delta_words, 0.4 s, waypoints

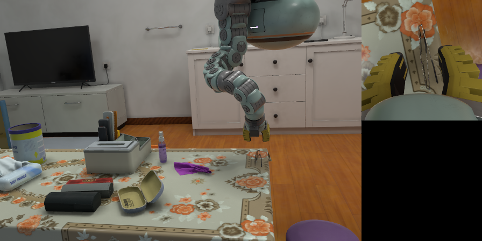R 254 386 1234, 16 82 55, 96 1 -29, 41. Camera 487, -2 24 97, 100 7 0

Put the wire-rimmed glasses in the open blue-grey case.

R right 4 down 81 away 33 close 1
